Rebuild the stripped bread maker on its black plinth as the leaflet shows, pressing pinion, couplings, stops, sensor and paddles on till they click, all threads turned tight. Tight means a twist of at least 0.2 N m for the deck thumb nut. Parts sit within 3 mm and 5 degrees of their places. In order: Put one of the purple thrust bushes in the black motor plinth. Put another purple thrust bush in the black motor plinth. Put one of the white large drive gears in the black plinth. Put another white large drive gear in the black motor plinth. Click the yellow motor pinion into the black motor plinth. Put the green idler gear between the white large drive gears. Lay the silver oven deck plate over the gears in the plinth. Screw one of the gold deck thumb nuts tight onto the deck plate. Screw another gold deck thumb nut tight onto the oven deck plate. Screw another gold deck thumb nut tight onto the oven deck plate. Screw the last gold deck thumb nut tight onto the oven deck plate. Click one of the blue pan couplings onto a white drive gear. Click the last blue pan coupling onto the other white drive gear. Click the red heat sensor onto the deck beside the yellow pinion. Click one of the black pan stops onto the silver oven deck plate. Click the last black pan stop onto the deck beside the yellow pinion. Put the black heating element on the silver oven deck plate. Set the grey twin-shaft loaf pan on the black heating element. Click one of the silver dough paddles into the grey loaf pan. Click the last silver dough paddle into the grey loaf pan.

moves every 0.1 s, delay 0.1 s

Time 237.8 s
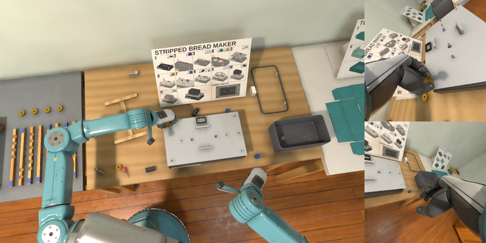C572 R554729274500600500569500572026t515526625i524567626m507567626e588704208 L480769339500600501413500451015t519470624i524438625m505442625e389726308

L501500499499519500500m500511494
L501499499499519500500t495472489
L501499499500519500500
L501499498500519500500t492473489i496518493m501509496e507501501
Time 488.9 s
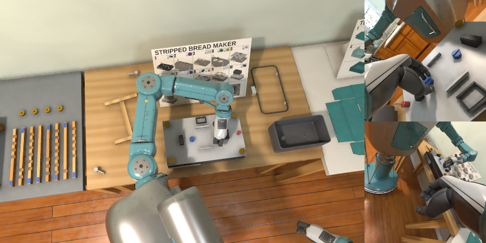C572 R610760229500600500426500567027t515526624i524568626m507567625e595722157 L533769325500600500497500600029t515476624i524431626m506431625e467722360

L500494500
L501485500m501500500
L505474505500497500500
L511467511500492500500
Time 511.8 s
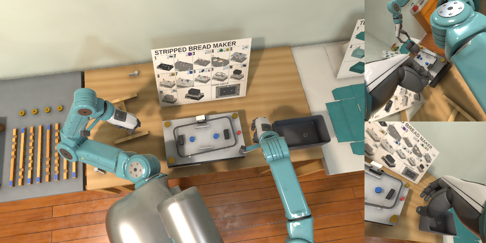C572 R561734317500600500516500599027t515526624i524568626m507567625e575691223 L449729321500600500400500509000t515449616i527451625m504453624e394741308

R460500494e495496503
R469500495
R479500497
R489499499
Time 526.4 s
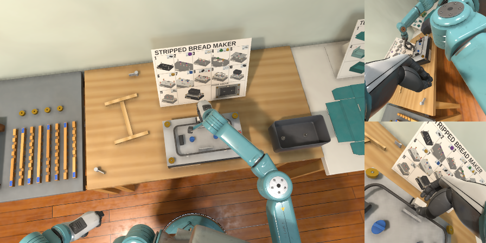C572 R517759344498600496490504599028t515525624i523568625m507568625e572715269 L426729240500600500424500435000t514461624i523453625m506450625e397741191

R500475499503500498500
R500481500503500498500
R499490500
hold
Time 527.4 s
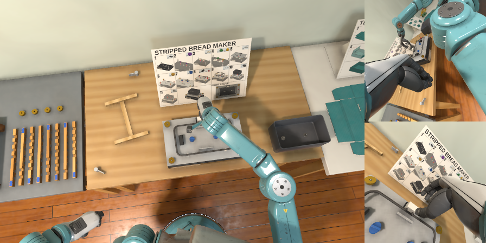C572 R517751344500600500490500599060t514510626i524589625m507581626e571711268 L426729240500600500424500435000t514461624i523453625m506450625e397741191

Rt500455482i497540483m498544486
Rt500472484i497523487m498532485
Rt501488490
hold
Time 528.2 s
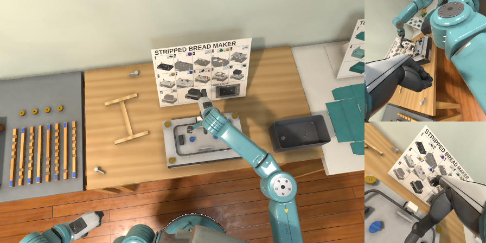C572 R519751344500600500490500599096t515464607i521630607m504630608e574710268 L426729240500600500424500435000t514461624i523453625m506450625e397741191

R538501495
R547501494
R552502493500499500500
R554502492
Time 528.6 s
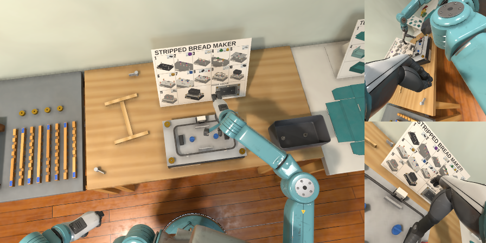C572 R538752341500600501489499599096t515464606i521630607m504630608e594710267 L426729240500600500424500435000t514461624i523453625m506450625e397741191

R554502492499499500500e548501486
R554502492e544500484
R554501492e541501482
R554502492499499500500e539504480
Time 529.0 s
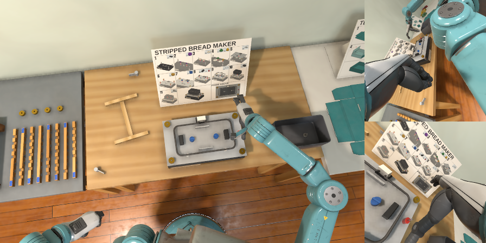C572 R561753338500600500489500599096t515464606i521630607m504630608e614711260 L426729240500600500424500435000t514460624i523453625m506450625e397741191

R554502493e536505479
R554502493e534506477
R553502492e530505478
R554501492500499499500e528504476
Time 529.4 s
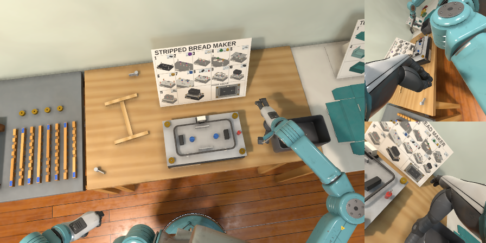C572 R583753334500600500488500599096t515464606i521630607m504630608e628713250 L426729240500600500424500435000t514460624i523453625m506450625e397741191

R554502492
R554502492500499500500
R554503492 Li500499500
R552502493
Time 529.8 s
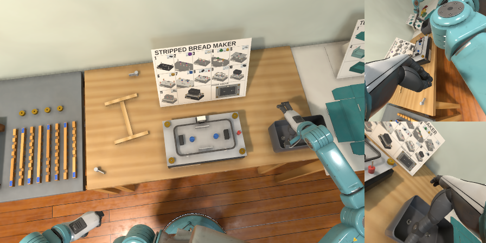C572 R606754331500600501486499599096t515464606i521630607m504630608e638716240 L426729240500600500424500435000t514460624i523453625m506450625e397741191

R550502493
R540504495499499500500
R525508496e506502491
R512509498
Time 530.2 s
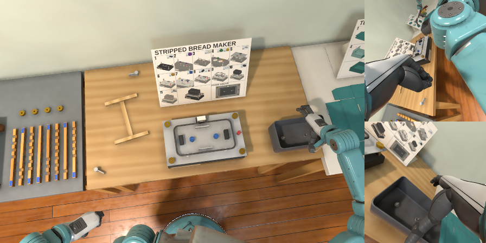C572 R623756328500600500485500599096t515464606i521630607m504630608e642718235 L426729240500600500424500435000t514461624i523453624m506450625e397741191

hold
hold
hold
hold
hold
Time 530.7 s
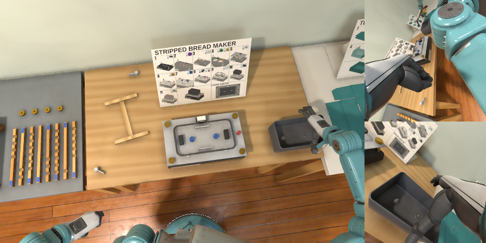C572 R624757328500600500485500599096t515464606i521630607m504630608e643718234 L426729240500600500424500435000t514461624i523453624m506450625e397741192

Li501498500
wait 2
R500508500
R501516499501501500500
R501523499
R501524499
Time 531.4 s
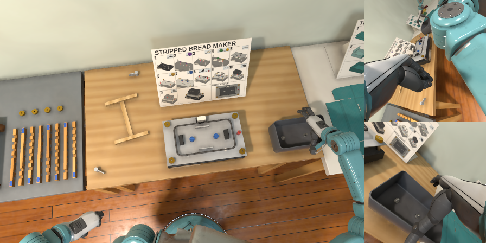C572 R624762328500600500486500599096t515464606i521630607m504630608e643721233 L426729240500600500424500435000t514461624i523453624m506450625e397741192

R500519499
R500511500
R500505500
hold
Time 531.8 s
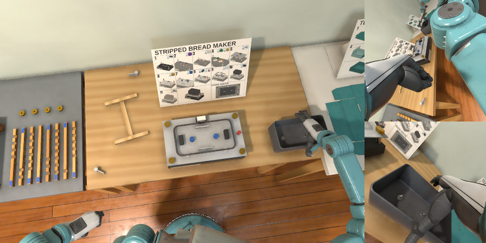C572 R624768327500600500486500599096t515464606i521630607m504630608e644723233 L426729240500600500424500435000t514461624i523453624m506450625e397741192

hold
Rt500503503i500497503m500497503
Rt500505505i500495505m500494505
Ri500495504
Rt500504503i500494505m500494504
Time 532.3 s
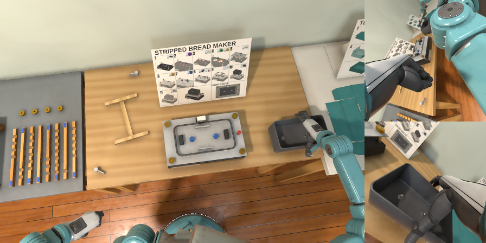C572 R624769327500600501486500599096t515467610i521626611m504626612e644723233 L426729240500600500424500435000t514461624i523453624m506450625e397741192

Rt500503502i500494504m500495504
Rt500503502i500499500m500495504
Rt500503502m500501500
Rt500503502m500501499
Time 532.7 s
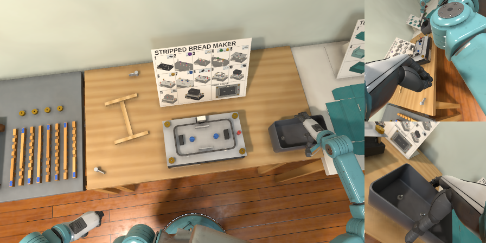C572 R624768328500600501486499599096t515471613i521623613m504622616e644723233 L426729240500600500424500435000t514461624i523453624m506450625e397741192

Rt500503502i500501500
Rt500503502i500501500
Rt500503502
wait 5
Rt500497498i500498501m500499500
Rt500500499i500496502m500497501
Rt500504501i500494503m500496501
Rt500506502i500494503
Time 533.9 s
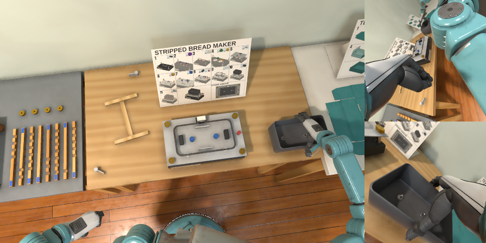C572 R624769328500600501486499599096t515476616i521622613m504622615e644723233 L426729240500600500424500435000t514461624i523453624m506450625e397741192

Rt500506503i500494504m500496502
Ri500495503
Rm500497502
Rt500504502
Ri500495503m500497502
Ri500494503m500496502
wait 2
Rt501512504i500490504m500494501
Rt502524506i499482506m500490502
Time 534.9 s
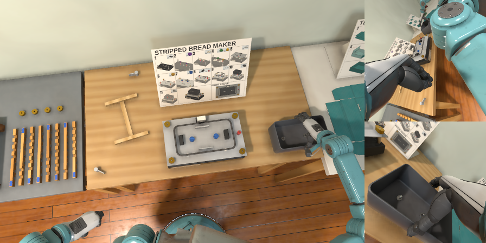C572 R624768328500600501486499599096t515482619i521618615m504618617e644723233 L426729240500600500424500435000t514461624i523453624m506450625e397741192

Rt502528507i499480507m500489503
Rt502528507i499480507m500488503
R501500499
R500498500
R500494500t501527506
R500491500
R500487500
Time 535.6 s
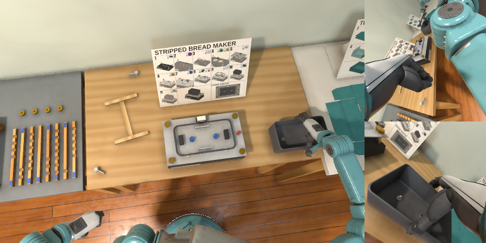C572 R624767327500600500486500599096t516482619i521618616m504618618e644723233 L426729240499600500424499435000t514461624i523453625m506450625e397741192

R500486500
R499489500
hold
hold
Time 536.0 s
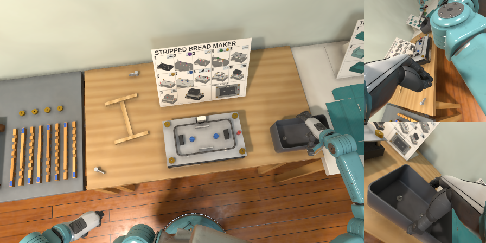C572 R624764327500600500486500599096t516483619i521618616m504618618e644722233 L426729240500600500424499435000t514461624i523453625m506450625e397741192

hold
hold
hold
Rt499527506i500480507
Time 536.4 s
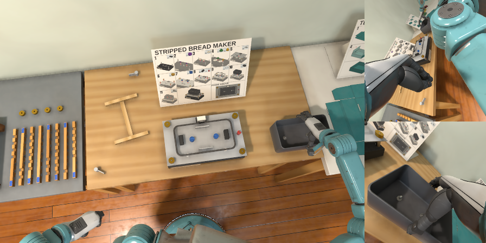C572 R624764327500600500486500599096t516483619i521618616m504618618e643722233 L426729240500600500424499435000t514461624i523453625m506450625e397741192

hold
hold
hold
hold
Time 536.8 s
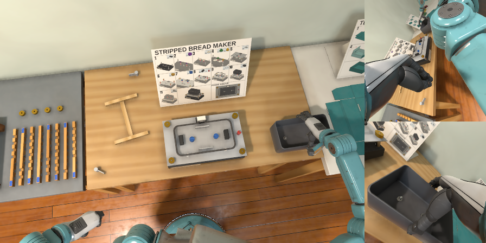C572 R624764327500600500486500599096t515482619i521618616m504618618e643722233 L426729240500600500424500435000t514461624i523453625m506450625e397741192

hold
hold
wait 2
R500497500
hold
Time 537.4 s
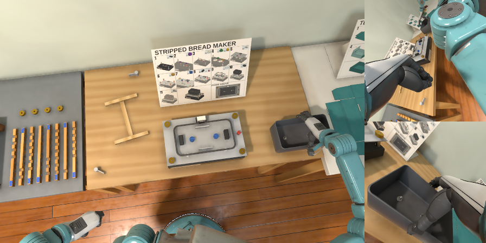C572 R624764328500600500486500599096t515483619i521618616m504618618e643721233 L426729240500600500424499435000t514461624i523453625m506450625e397741192

hold
hold
R499493500
R499487500
R500479500
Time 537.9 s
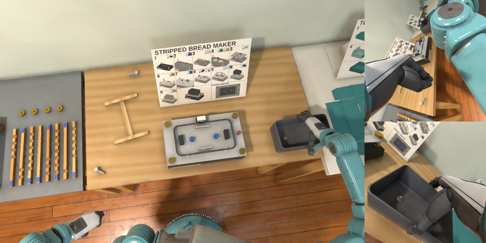C572 R624762328500600500486500599096t515483619i521618616m504618618e643721233 L426729240500600500424499435000t514460624i523453625m506450625e397741192

R500473499e498486502
R498464499e497482502 Li500499500
R495458498e496481503
R483458495e496483502
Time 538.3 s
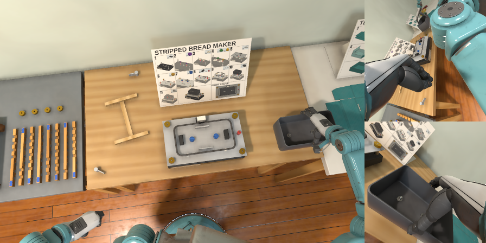C572 R623748327500600501486499599096t515483619i521618616m504618618e642714234 L426729240499600500424499435000t514461624i523453624m506450625e397741191

R470462491e496483501
R458472487e496485502
R451483485e496489502
R449490484e494489505
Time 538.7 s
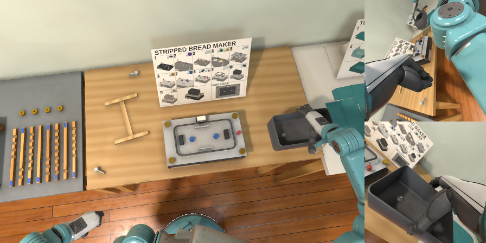C572 R607737323500600501486499599096t515483619i521618616m504618618e641709235 L426729240500600500424499435000t514461624i523453624m506450625e397741191

R448491484
R448491484 Li500498500
R448491484
R448491485
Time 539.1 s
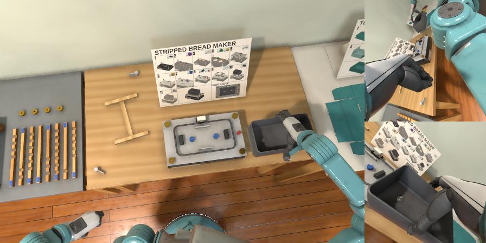C572 R586734316500600501486499599096t515483619i522618616m504618618e636704239 L426729240499600500424499435000t514461624i523453624m506450625e397741191

R447491487e480485517 Li501498500
R447490493500501500500e473482520
R447490498e469484522
R447491504t501526506i498479507e463488525
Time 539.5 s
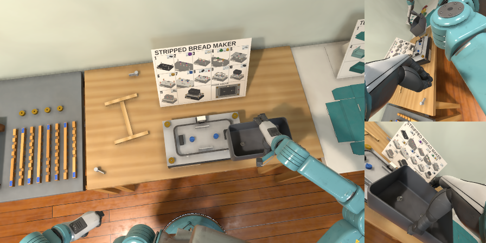C572 R563731313500600500487500599096t515483619i521618616m504618618e626698248 L426729240499600500424499435000t514461624i523453624m506450625e397741191

R447491509e458487524
R447490512
R447489512
R448490512
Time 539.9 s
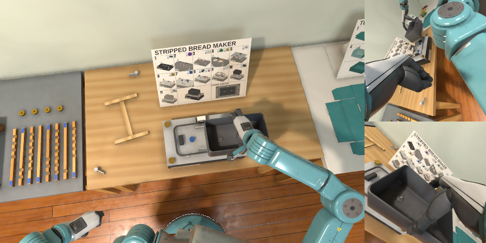C572 R541728318501600500487500599096t516482619i521618616m504617618e607693258 L426729240499600500424499435000t514461624i523453624m506450625e397741191

R449492512
R455500510e457499510
R464510508e467503507 Lt500497499
R479519506e482508506
